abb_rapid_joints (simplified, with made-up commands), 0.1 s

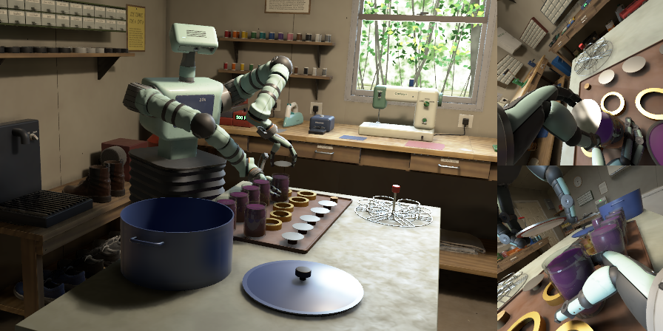R joints 92 -1 -113 77 56 -113 -113, 529 109 45, 79 50 -34, 54 -84 0, 81, tips 13 -8 104, 20 87 105, 6 87 105. L joints 123 32 -119 95 -116 93 -69, 527 108 146, 1 0 -100, -52 -85 0, 60, tips 13 -4 104, 20 -77 105, 5 -75 105. Torso joints 239. Base. Camera 1898 -1203 571, -75 63 -23, 63 77 5
T_ROB_R: MoveAbsJ [91.7,-0.8,-113.3,77.3,56.0,-112.9,-113.3], v10, fine, tool0;
T_ROB_R: g_MoveTo 80.6;
T_ROB_R: Set_thumb [12.7,-8.3,104.0];
T_ROB_R: Set_index [20.2,86.6,104.8];
T_ROB_R: Set_middle [5.5,87.3,105.4];
T_ROB_L: MoveAbsJ [123.0,32.4,-119.0,94.5,-116.2,92.8,-69.1], v10, fine, tool0;
T_ROB_L: g_MoveTo 59.5;
T_ROB_L: Set_thumb [13.0,-3.8,104.3];
T_ROB_L: Set_index [20.0,-76.8,105.0];
T_ROB_L: Set_middle [5.3,-75.2,105.2];
Set_torso [239.2];
Set_base [0.0,0.0,0.0];

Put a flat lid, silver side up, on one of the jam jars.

T_ROB_R: Set_thumb [12.8,-7.9,103.9];
T_ROB_R: Set_index [20.4,87.3,105.0];
T_ROB_R: Set_middle [5.6,87.5,105.2];
T_ROB_L: MoveAbsJ [123.1,31.8,-118.8,94.1,-115.5,93.6,-69.1], v50, fine, tool0;
T_ROB_L: g_MoveTo 57.5;
T_ROB_L: Set_thumb [12.8,-4.9,104.3];
T_ROB_L: Set_index [19.8,-75.6,105.1];
T_ROB_L: Set_middle [5.3,-75.4,105.3];
Set_base [0.0,0.1,0.0];
